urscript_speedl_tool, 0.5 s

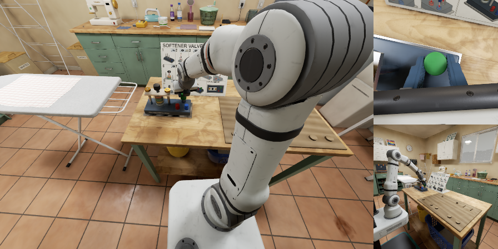R -18 430 569, -11 87 49, 97 -1 23, 33. Base. Camera 527, 0 77 63, 100 0 0

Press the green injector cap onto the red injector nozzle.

speedl(in_tool([-0.029, -0.001, 0.049, 0.00, 0.00, 0.00]), a=5)
rq_move(255)
set_base([0.000, 0.000, 0.000])
